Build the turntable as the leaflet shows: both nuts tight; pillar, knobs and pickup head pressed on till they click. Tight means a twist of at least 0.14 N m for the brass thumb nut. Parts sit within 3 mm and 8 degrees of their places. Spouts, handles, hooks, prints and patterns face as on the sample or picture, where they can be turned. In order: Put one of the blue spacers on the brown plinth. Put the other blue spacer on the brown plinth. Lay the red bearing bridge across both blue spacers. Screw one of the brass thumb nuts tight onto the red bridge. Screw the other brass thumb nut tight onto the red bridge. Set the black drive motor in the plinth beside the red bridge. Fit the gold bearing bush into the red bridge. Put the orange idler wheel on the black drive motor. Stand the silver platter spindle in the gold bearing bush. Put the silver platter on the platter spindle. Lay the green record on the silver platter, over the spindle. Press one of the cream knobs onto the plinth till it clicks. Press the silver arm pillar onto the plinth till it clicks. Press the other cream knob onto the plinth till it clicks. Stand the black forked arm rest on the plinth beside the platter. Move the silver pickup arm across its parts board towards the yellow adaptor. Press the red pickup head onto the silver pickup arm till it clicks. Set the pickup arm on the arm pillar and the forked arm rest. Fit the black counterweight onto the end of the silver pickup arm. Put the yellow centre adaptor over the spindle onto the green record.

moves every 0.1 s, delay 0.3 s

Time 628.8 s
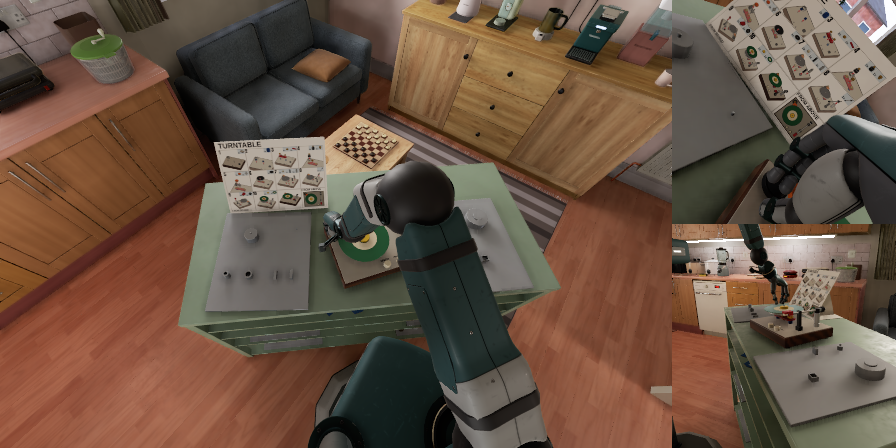C559 R496708368500600499464501593015t515532624i524562625m506561625e524576307 E532558

R503500500
R503500500500501500500
R503500500
hold
R502499500
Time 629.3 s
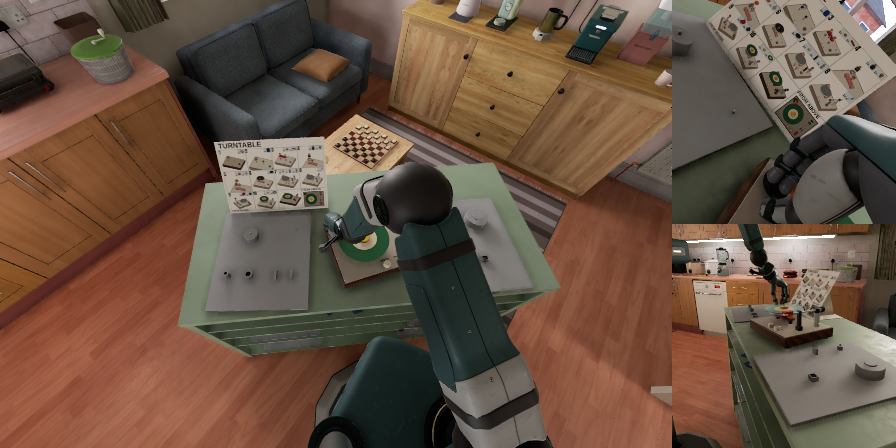C559 R497708369500600500464500593015t515532624i524562625m506561625e525576307 E532558

hold
R501500500
R501500500
hold
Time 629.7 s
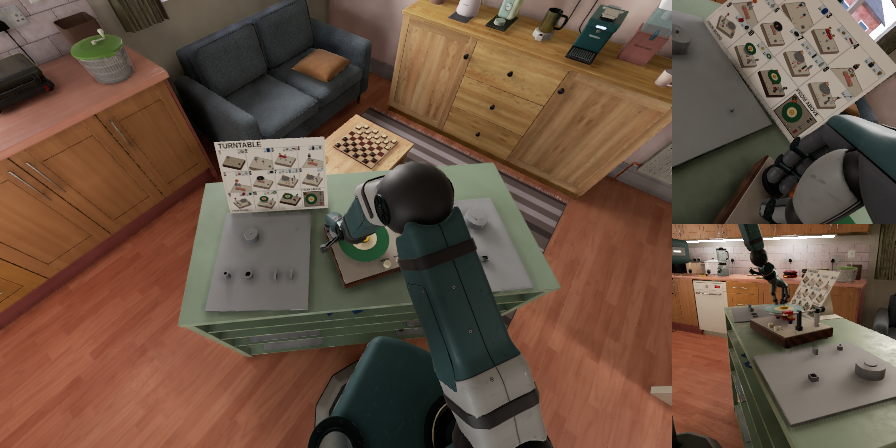C559 R498708369500600500464500593015t515532624i524562625m506561625e525576307 E532558

R501500500
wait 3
R501500500500501501500
hold
R501500500
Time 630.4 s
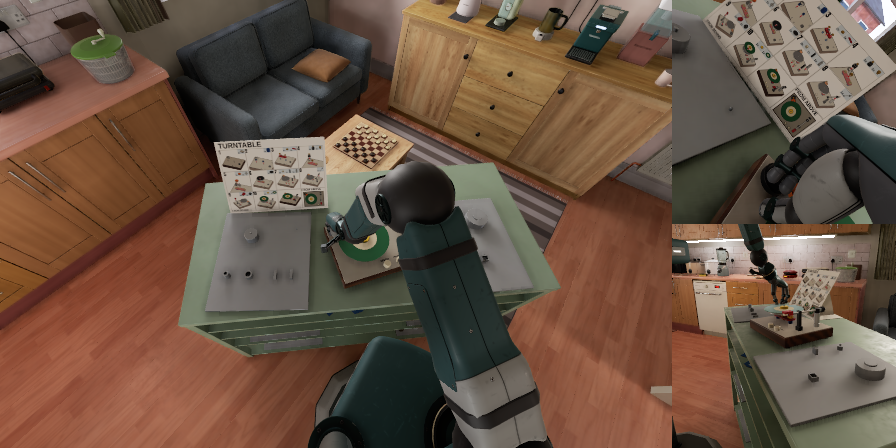C559 R498708369500600500465500594015t515532624i524562625m506561625e525576307 E532558

hold
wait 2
R501499500
hold
R501500500
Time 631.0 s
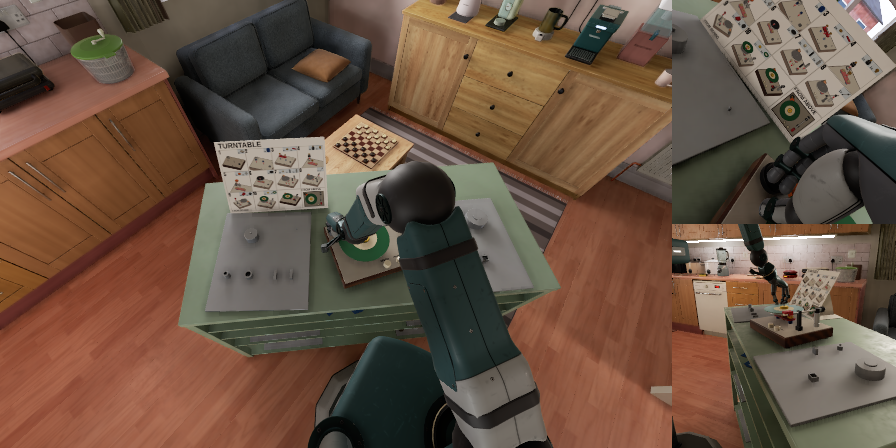C559 R498708369500600500466500594015t515532624i524562625m506561625e525576307 E532558

hold
hold
hold
R495490499500499500500t500503500i500499500m500499500
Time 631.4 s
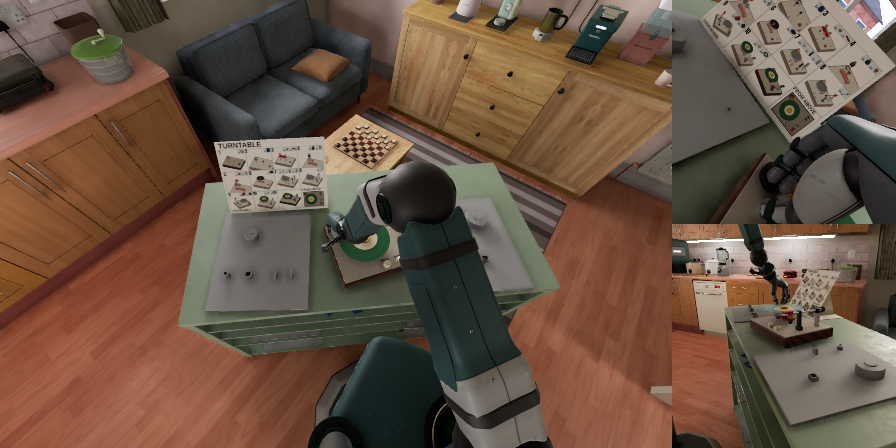C559 R499708369500600500466500594015t515532624i524562625m506561625e525576307 E532558

R493481498500498500500t500507498i500497499m500497499
R510477497500501500500t500503499i500499499m500499499
R531478497500506500500t500506498i499497499m500496499
R543484498500508500500t500499500i500501500m501500500
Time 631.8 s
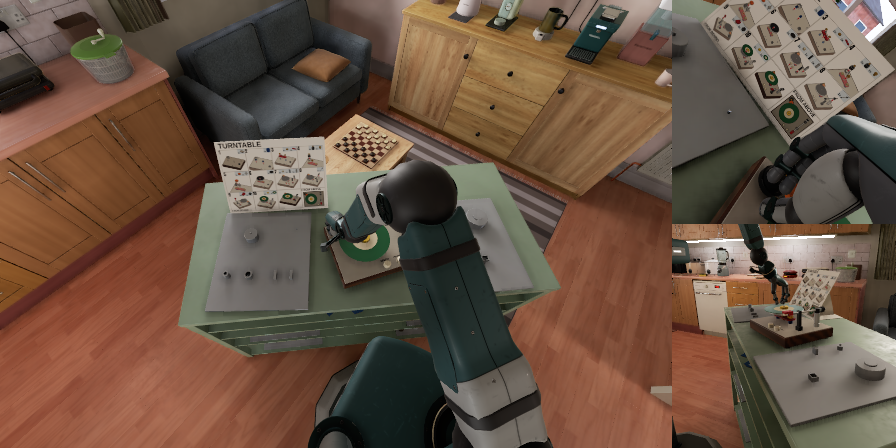C559 R497704368500600500464500593011t515535624i524561625m506560625e525573305 E532558

R545491498500509500500t500504499i500498500m500498499
R540497498500508500500t501507498i500497499m500497498
R533501499500506500500t501509497i499496499m500496498
R523505499500504499500t501506498i499497499m500497499
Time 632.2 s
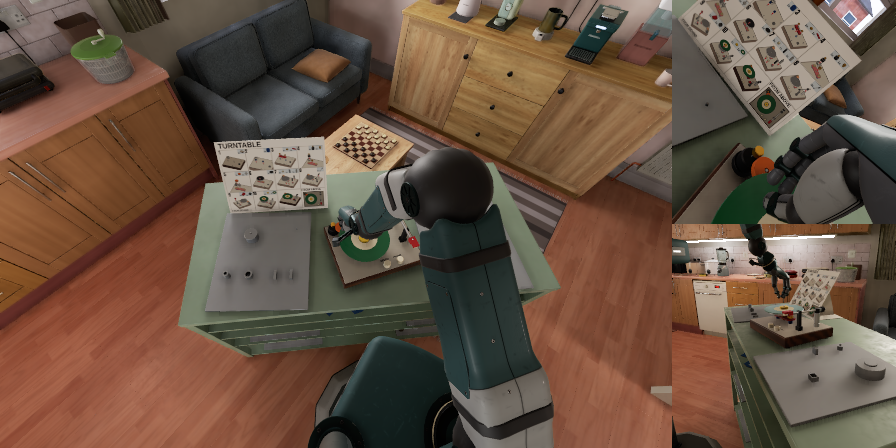C559 R512697367500600500474499597006t515538623i523559624m506558624e533566303 E532558

R514507500500502500500
R506505500500501500500t499490504i501503502m500504503
R502502500
Rt499491503m500504502
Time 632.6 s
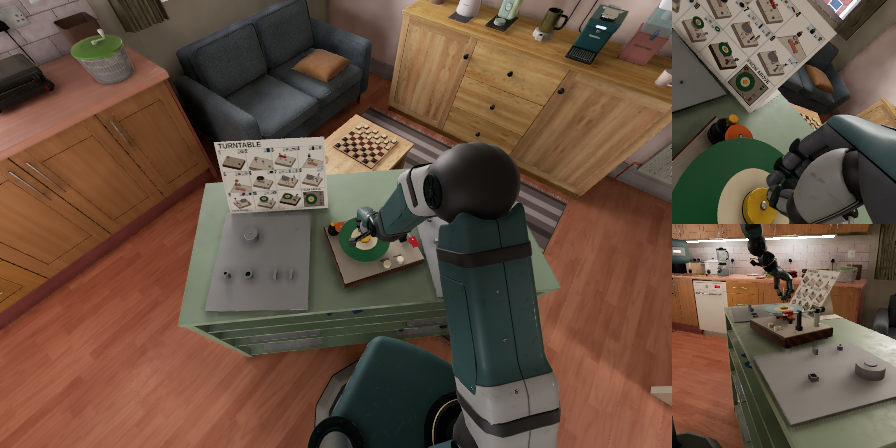C559 R522699367500600501481499598000t516545621i523556624m506555623e538566304 E532558

hold
R500501500
R500504499
R500507498
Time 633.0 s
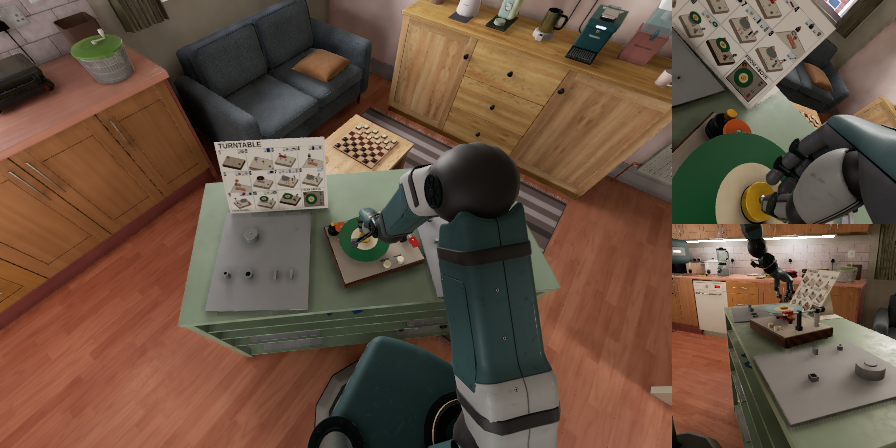C559 R523699367500600501481499598009t515535624i524559626m506559625e539566305 E532558

R501507498
R500506500
R500506500
R500505500
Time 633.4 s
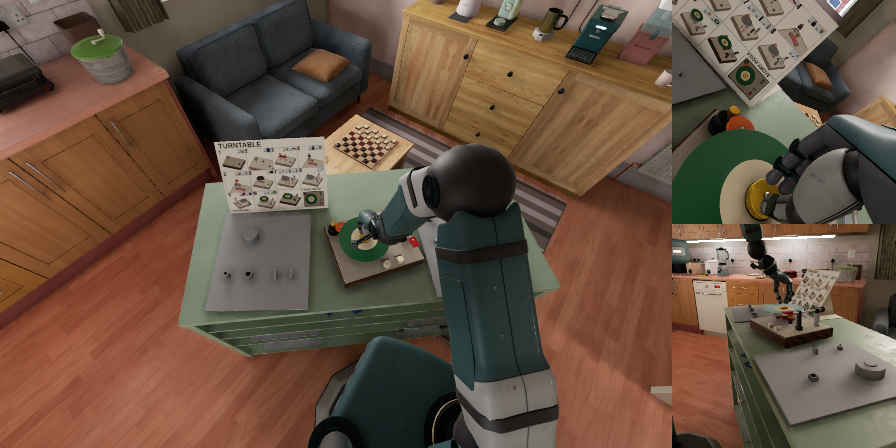C559 R523702366500600500481500598010t515535624i524559626m506559625e538568306 E532558

R500503500
R500502499
R501502499
R501502500499500500500
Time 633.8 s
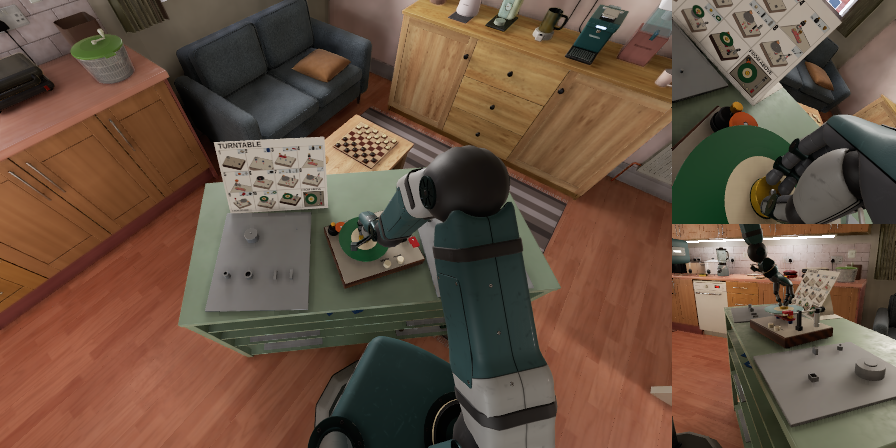C559 R523704366500600501481499598010t515535624i524559626m506559625e538569307 E532558

hold
hold
Ri500501500
hold
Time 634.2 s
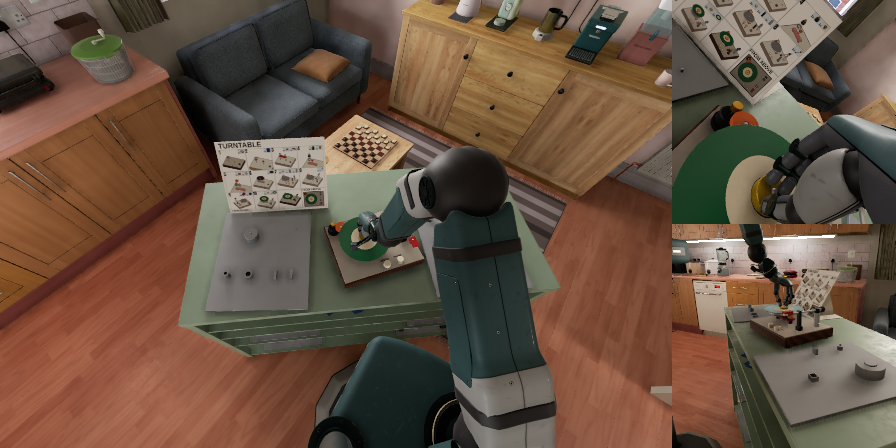C558 R523704367500600500481500598009t515535624i524559625m506559625e538570307 E532558

hold
R500500499t500490500i500512500m500511500
R500497499i500514500m500513500
R501494500i500513500
R501490500i500503500m500503500
R500486500i500498500m500499500
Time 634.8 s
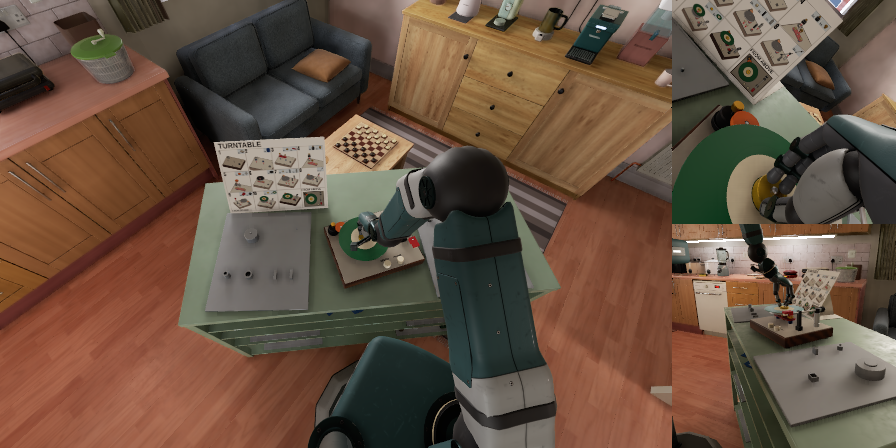C559 R523704366500600500481500598024t515528625i524567625m506567625e538569307 E532558

R500483500m500498500
R500479500
R500479500
R500486499
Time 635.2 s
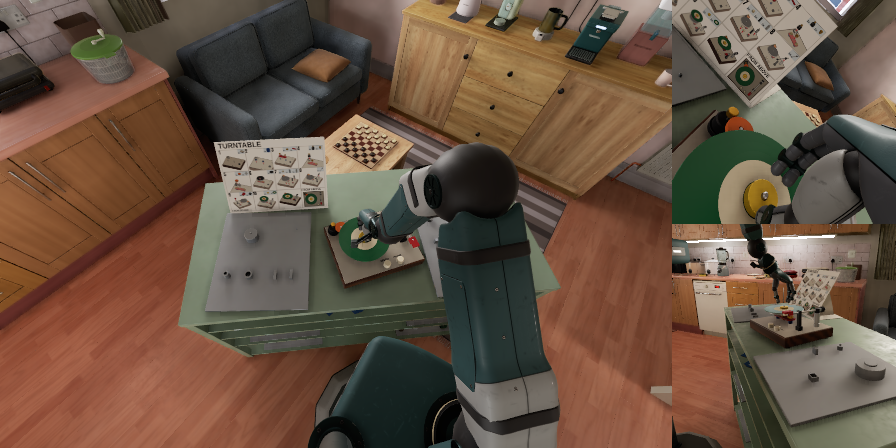C559 R523698366500600500481500598030t515525624i524570625m506570625e539565304 E532558

hold
hold
hold
hold
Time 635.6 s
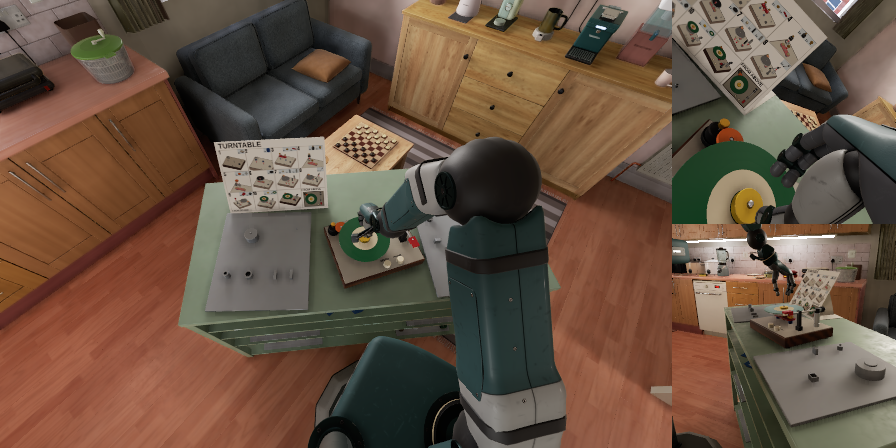C558 R523692366500600500481500598030t515525624i524569625m506570625e539560300 E532558

R501487500t500490500i500510500m500510500
R500474500
R500468500
R500468499
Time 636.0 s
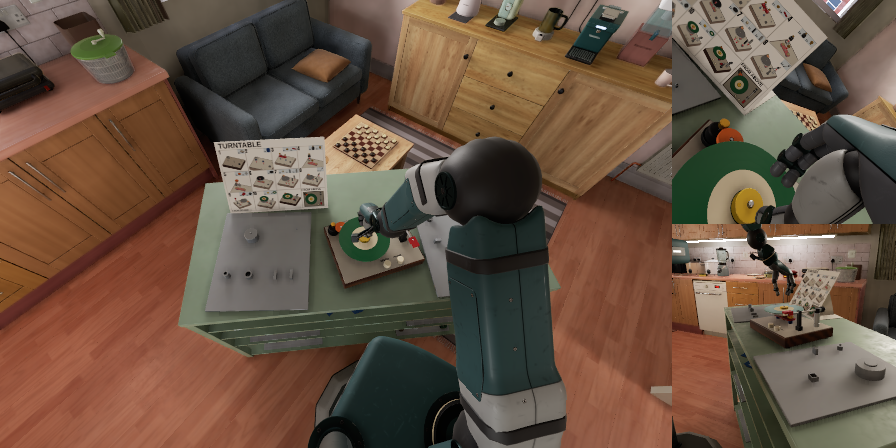C559 R523690366500600500481500598033t515523624i524571625m506571625e540559299 E532558

R500473500
R500481500
R500491500
hold
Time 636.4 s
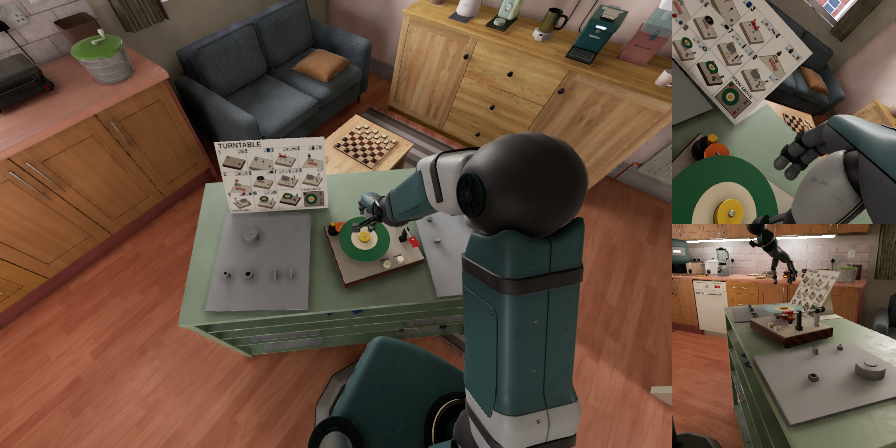C558 R523677366500600500481500598049t515515624i524579625m506579625e541551291 E532558

hold
hold
hold
hold
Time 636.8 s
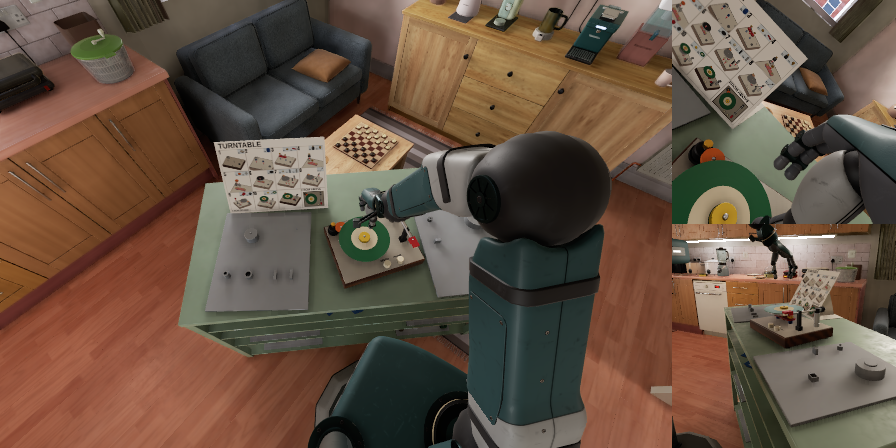C559 R523675366500600500481500598050t515515624i524579625m506579625e541550289 E532558

hold
hold
hold
hold
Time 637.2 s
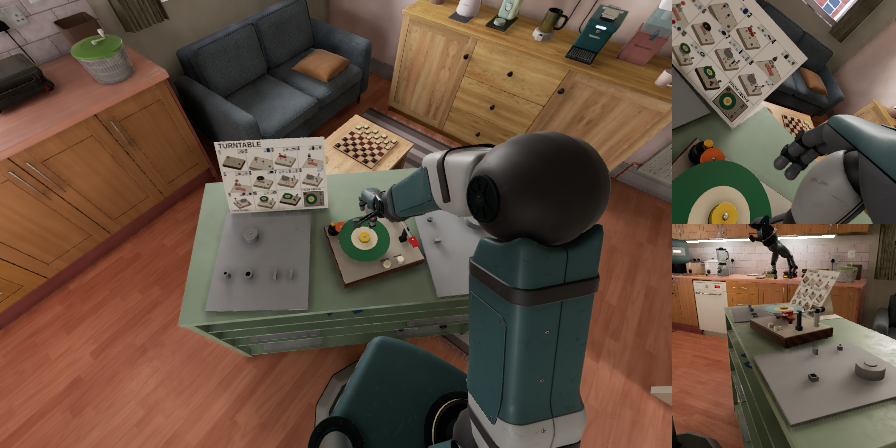C559 R523675366500600500481500598050t515515624i524579625m506579625e541550289 E532558

hold
hold
hold
hold
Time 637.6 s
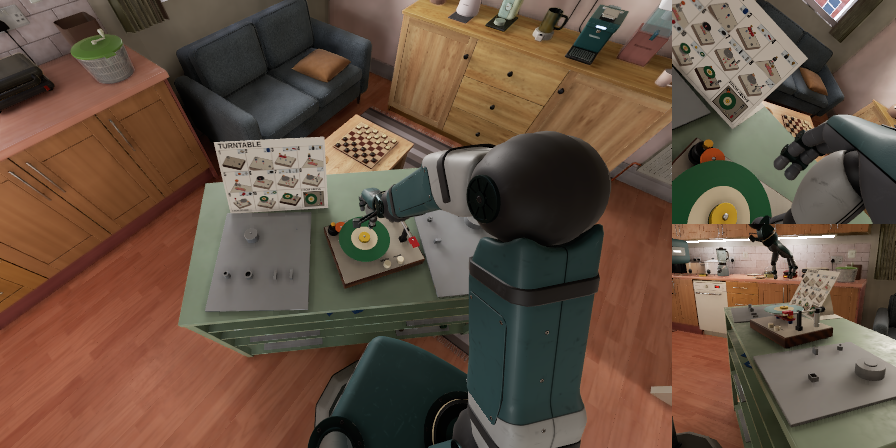C559 R523675366500600500481500598050t515515624i524579625m506579625e541550289 E532558

done
